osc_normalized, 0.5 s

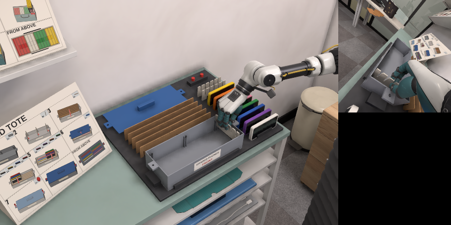R 411 -366 94, 12 6 -99, 84 53 13, 2, tips 16 40 123, 23 57 125, 5 57 125, -10 43 56, -22 42 51. Base. Camera 692 678 1106, -4 -74 -67, -100 7 -1

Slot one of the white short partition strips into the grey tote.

[0.016, -0.238, 0.204, 0.002, 0.000, -0.304, 0.82, 0.000, 0.000, 0.005, 0.006, 0.007, 0.000, 0.003, 0.006, 0.005, 0.001, -0.002, 0.019, -0.002, -0.006, 0.007, 0.000, 0.000, 0.000]
